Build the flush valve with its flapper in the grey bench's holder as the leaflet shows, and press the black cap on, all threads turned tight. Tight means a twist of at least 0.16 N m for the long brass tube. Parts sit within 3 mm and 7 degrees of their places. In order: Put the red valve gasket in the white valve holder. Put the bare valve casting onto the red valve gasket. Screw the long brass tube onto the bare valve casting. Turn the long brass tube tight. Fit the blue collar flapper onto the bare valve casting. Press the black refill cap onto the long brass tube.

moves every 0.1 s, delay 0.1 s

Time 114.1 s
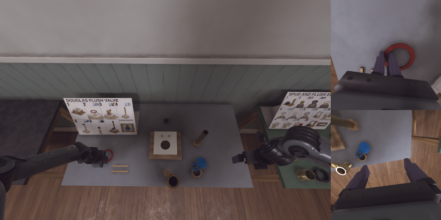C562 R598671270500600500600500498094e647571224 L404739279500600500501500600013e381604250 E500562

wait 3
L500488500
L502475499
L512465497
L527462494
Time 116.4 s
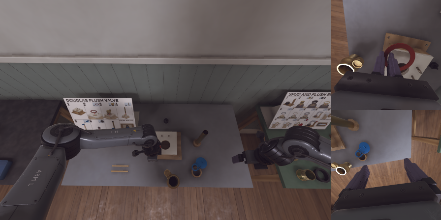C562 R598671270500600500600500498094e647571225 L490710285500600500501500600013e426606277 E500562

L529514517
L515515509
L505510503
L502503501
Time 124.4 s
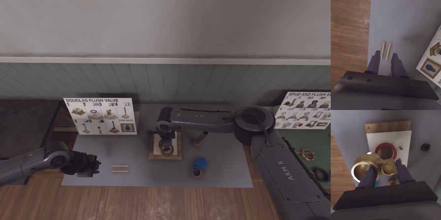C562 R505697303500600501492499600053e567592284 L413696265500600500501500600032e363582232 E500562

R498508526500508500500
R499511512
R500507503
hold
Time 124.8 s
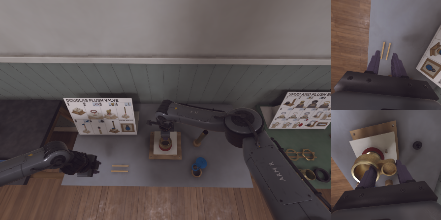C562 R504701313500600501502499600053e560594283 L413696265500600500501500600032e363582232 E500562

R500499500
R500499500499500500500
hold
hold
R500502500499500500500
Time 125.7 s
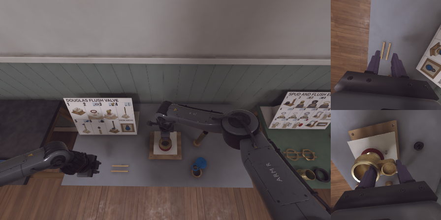C562 R504703313500600501502499600053e559596282 L413696265500600500501500600032e363582232 E500562

R500513500
R499515500
R500515500
R501513500
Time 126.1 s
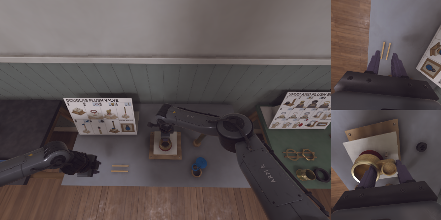C562 R504710313500600500502500600053e556599281 L413696265500600500501500600032e363582232 E500562

R500509500
hold
R500500500
hold
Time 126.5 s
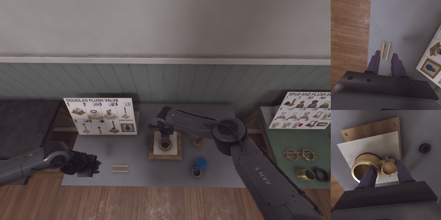C562 R504714313500600500502500600053e554602279 L413696265500600500501500600032e363582232 E500562

hold
R500501500500500500515
hold
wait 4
L500500500
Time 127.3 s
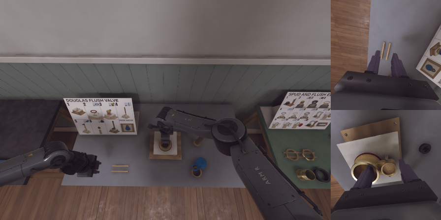C562 R504715313500600500502500600068e554602279 L413696265500600500501500600032e363582232 E500562

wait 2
R500488500
R502476500
R509468500500498500500
R516465498500496500500
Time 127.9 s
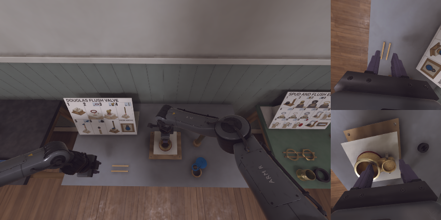C562 R504709313500600500502500600068e557599281 L413696265500600500501500600032e363582232 E500562

R526463498500492500500
R535464497499489500500
R540466496499487500500
R542468496499487500500
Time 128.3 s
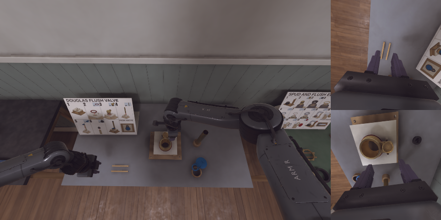C562 R515694312500600501490499600068e573588285 L413696265500600500501500600032e363582232 E500562

R543470496499487500500
R544472496499487499500
R545473496499487499500
R546475496500487500500
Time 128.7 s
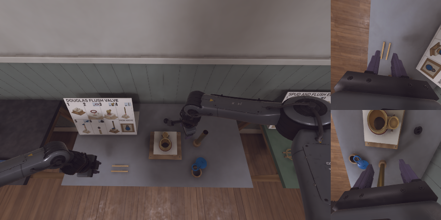C562 R534680310500600500471500596068e592576282 L413696265500600500501500600032e363582232 E500562

R546480496500488500500
R543487496499490500500
R531498497499494500500
R519506498499497499500
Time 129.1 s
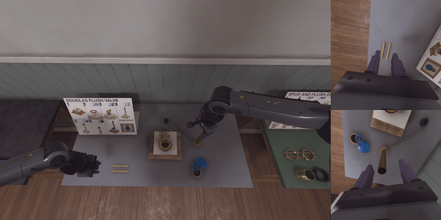C562 R554671308500600500454500589068e610568275 L413696265500600500501500600032e363582232 E500562

R508506499
R502502500500500500500
hold
hold
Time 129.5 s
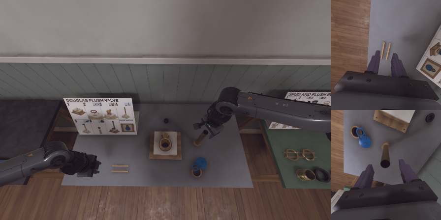C562 R559673308500600499451501587068e612569273 L413696265500600500501500600032e363582232 E500562

R500510500500500500482
R501521499
R500528498
R500529500
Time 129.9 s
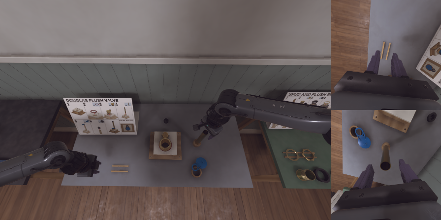C562 R559677307500600499451501587068e612571273 L413696265500600500501500600032e363582232 E500562

R500524501501500500500
R500517500
R500509500
hold
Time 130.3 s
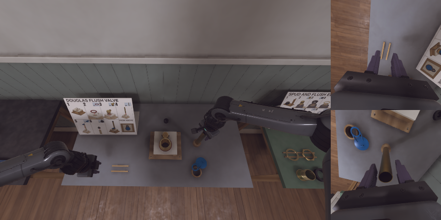C562 R559688307500600500452500588050e610577274 L413696265500600500501500600032e363582232 E500562

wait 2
R500500500500500500460
R500500500500500500460
R500500500500500500460
hold
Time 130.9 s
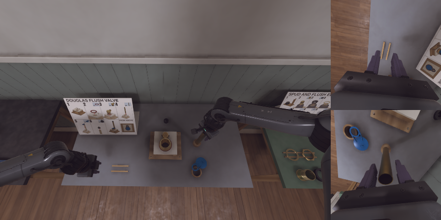C562 R559689307500600500452500587045e609578274 L413696265500600500501500600032e363582232 E500562

R500500500500500500462
hold
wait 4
R500488500
R499475500e503483500
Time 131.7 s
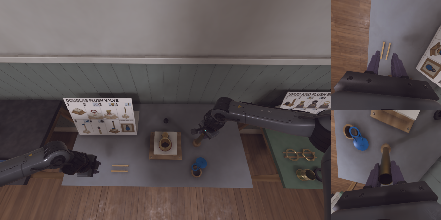C562 R559689307500600500452500587029e609578274 L413696265500600500501500600032e363582232 E500562

R497466501
R492463502500499500500
R478463503500496500500
R465466505500494500500
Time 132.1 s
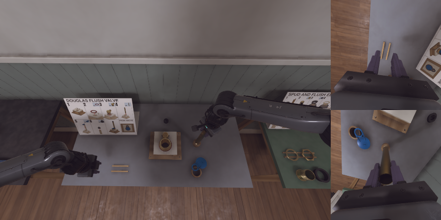C562 R557676308500600500451500587029e611570274 L413696265500600500501500600032e363582232 E500562

R456470506500493500500
R453473506500492500500e464484517
R451476506500492500500e458479516
R451478507500492501500e457479513
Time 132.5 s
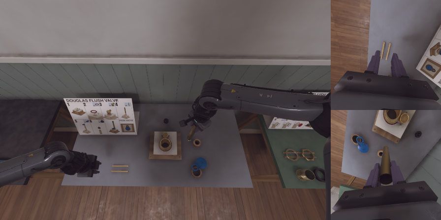C562 R539662310501600500442501581029e599563280 L413696265500600500501500600032e363582232 E500562

R450481507500492501500e455487511
R450484507500492500500e455492509
R451491506501493500500e453490506
R456498506501494501500e454490503
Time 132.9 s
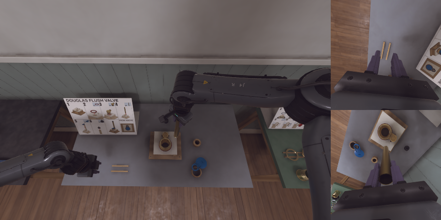C562 R517654313501600499433501574029e579556285 L413696265500600500501500600032e363582232 E500562

R471506504
R486512502500499500500
R496510501
hold
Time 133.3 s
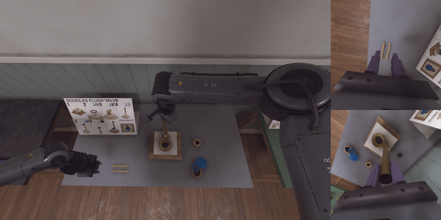C562 R504656315500600500429500570029e565556287 L413696265500600500501500600032e363582232 E500562

hold
R500499500
hold
R500502500
R501505500
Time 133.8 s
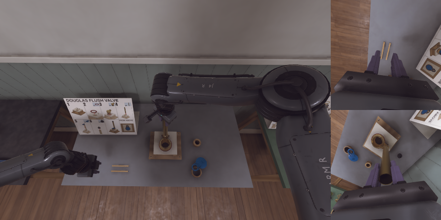C562 R504657315500600500429500570029e564556287 L413696265500600500501500600032e363582232 E500562

R501506499
R500505500
hold
hold
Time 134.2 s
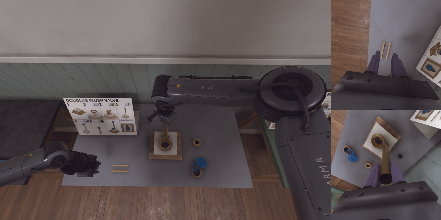C562 R504659315500600500429500570029e564558287 L413696265500600500501500600032e363582232 E500562

hold
R500501500500524500500
R500501499500549500500
R500501499500558500500e505511501
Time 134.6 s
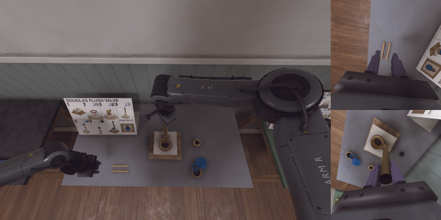C562 R504659315500600500448500585029e564559287 L413696265500600500501500600032e363582232 E500562

R500501500500559500500e501506501
R500501499499559500500e500501500
R500501499499559500500e500503500
R500501499499558500500e500502500
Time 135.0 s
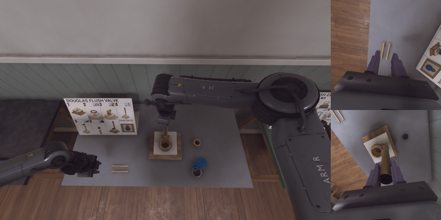C562 R504659315500600500534500594029e566562287 L413696265500600500501500600032e363581232 E500562

R500501499499559500500e500501500
R499501499499559500500e499501500
R499501498499559500500e500500500
R499501499499558500500e500503500
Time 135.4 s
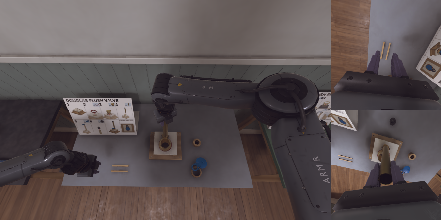C562 R504659315500600500595500532029e566562287 L413696265500600500501500600032e363582232 E500562

R499501499499558500500e500503500
R499501499499559501500e502503500
R499501499499559501500e502501500
R499501499499559501500e502500500
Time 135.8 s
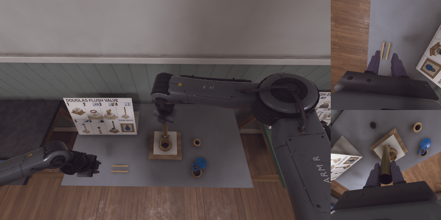C562 R504659315500600500584500446029e566563287 L413695265500600500501500600032e363582232 E500562

R499501499500558501500e502501500
R499501499500558501500e502501500
R499501500499559501500e502502500
R499501500500559501500e500501500
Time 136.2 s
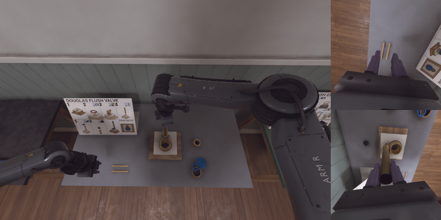C562 R504659315500600500512500401029e566563287 L413696265500600500501500600032e363582232 E500562

R499501500500559501500e502502500
R499501500500559501500e502501500
R499501500500559501500e500499500
R499501500500558501500e502503500
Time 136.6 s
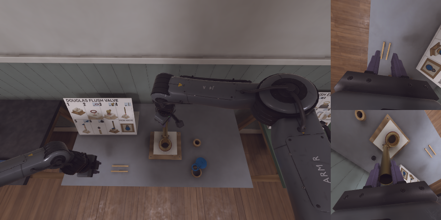C562 R504659315500600500430500429029e566563287 L413696265500600500501500600032e363582232 E500562

R499501500500554500500
R500501500500534501500
R500501500500512501500
hold
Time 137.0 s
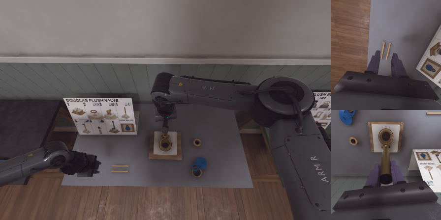C562 R504659315500600500401500484029e567565287 L413696265500600500501500600032e363582232 E500562

hold
R500502500500500501510
R500502500500500501509
hold
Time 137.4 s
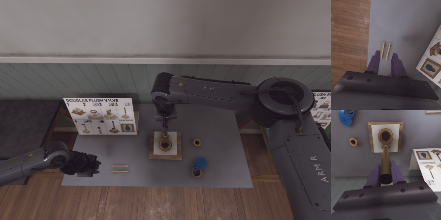C562 R504659315500600500401500485029e567566287 L413696265500600500501500600032e363582232 E500562

hold
hold
hold
hold
hold
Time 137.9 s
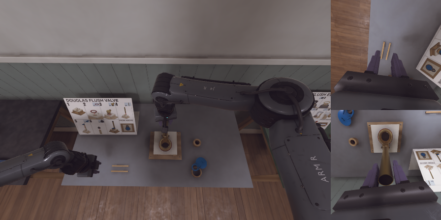C562 R504660315499600500401499485038e567566287 L413696265500600500501500600032e363582232 E500562

hold
R500499500500475499500e496490500
R500500500500450499500
R499500501500442500500
R500500500500442500500e494483499
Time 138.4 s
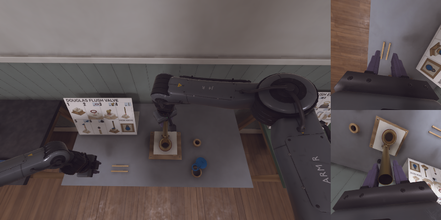C562 R504660315500600500419500441038e566563287 L413695265500600500501500600032e363581232 E500562

R500500500500441500500
R500500500500441500500e493481497
R500500499500442500500
R500499500500442500500
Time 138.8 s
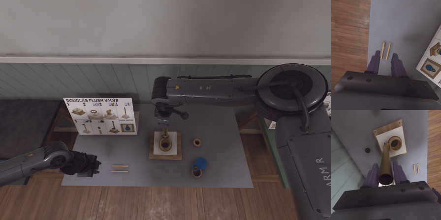C562 R504659315500600500496500400038e563555286 L413695265500600500501500600032e363581232 E500562

R500499501500441500500e490481496
R500500500500441500500
R500500500500442500500
R500501499500442500500
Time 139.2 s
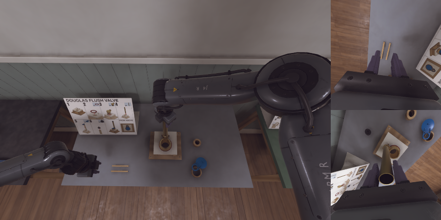C562 R504660315500600500575500434038e558548285 L413696265500600500501500600032e363581232 E500562

R500500500500441500500e494491497
R500500500500441500500e499497499
R500499500500442501500e501499500
R500500500500442501500e502500500
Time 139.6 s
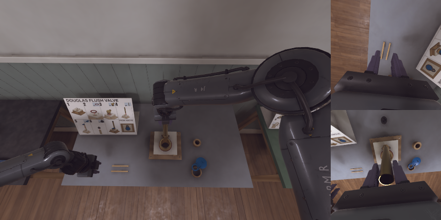C562 R504660315500600500599500517038e555544284 L413696265500600500501500600032e363581232 E500562

R500500500500441500500e500500500
R500500500500441500500e499500500
R500500500500442500500e500499500
R500500500500442500500e500500500
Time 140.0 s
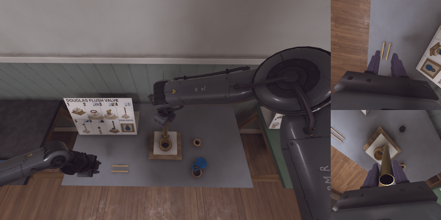C562 R504660315500600500548500587038e555544283 L413696265500600500501500600032e363582232 E500562

R500500500500441500500e500500500
R500500500500441500500e500500500
R500500500500441500500e499498499
R500500500500446500500e501501500
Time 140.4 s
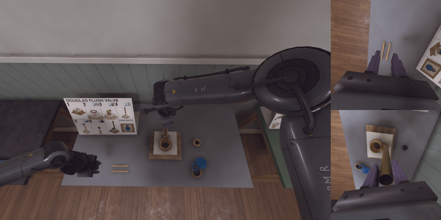C562 R504660315500600500462500593038e555544283 L413696265500600500501500600032e363582232 E500562

R501500500500466500500
hold
hold
R500500500500500500500
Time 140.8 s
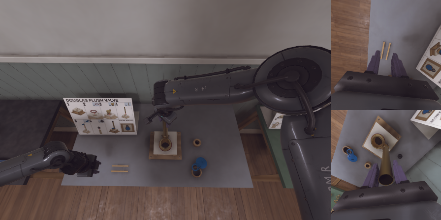C562 R504659315500600500428500569038e555543283 L413695265500600500501500600032e363581232 E500562

hold
R500500500500500500462
hold
hold
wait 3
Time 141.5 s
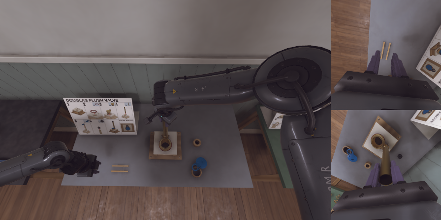C562 R504659315500600500428500569029e555543283 L413695265500600500501500600032e363581232 E500562

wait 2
R500500500500525500500e512517506
R500500500500550500500
R500500500500558500500
R499500500500558501500
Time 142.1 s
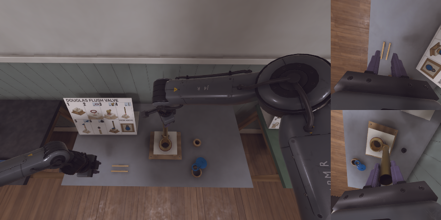C562 R504659315500600500468500595029e559549285 L413695265500600500501500600032e363581232 E500562

R500500500500559501500
R500500500500559501500
R499500500500558501500e507513502
R499500500500558501500
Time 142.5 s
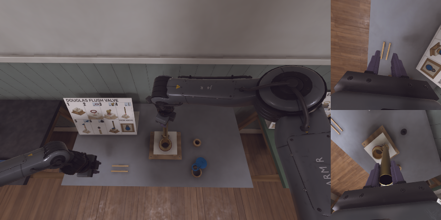C562 R504660315500600500554500584029e563557287 L413696265500600500501500600032e363582232 E500562

R499501500500559501500
R499501500500559501500e506512501
R499500500500559501500e503503500
R499500500500559501500e502501500
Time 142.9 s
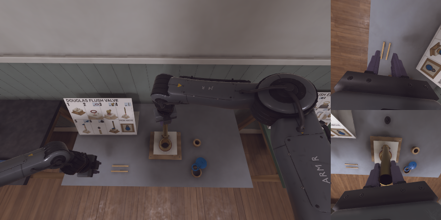C562 R504660315500600500599500511029e565563287 L413696265500600500501500600032e363582232 E500562

R499500500500558500500e500499500
R499500500500558500500e500502500
R499500499501559500500e501502500
R500500500501559500500e501501500
